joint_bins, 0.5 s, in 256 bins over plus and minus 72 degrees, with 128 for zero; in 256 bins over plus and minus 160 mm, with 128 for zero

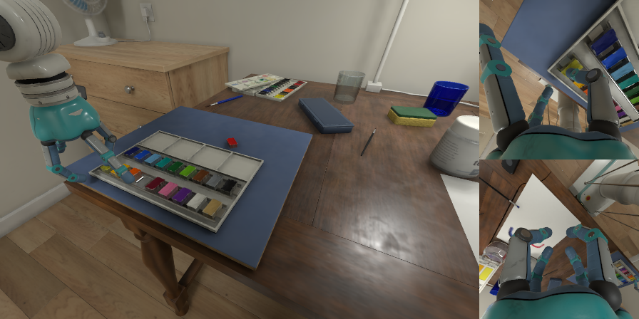R joints 71 77 -59 134 97 -90 -18, 335 -271 208, 1 1 -100, 0 100 1, 34, tips 0 -24 123, 24 0 123, 0 24 123, -24 0 123. L joints 40 95 -72 132 -110 58 55, 278 409 35, 1 -1 -100, 100 4 1, 33, tips 0 23 123, 96 0 108, 0 -24 123, -96 0 108. Torso joints 420. Base. Head 29 37. Camera 153 42 267, 70 39 -60, 48 -88 0

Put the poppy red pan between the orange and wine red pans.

128 128 128 128 128 128 128 68 128 128 128 128 128 128 128 128 128 128 128 128 138 119 135 125 136 142 144 69 128 124 126 128 128 128 128 128 128 128 128 128 128 128 128 128 128 128
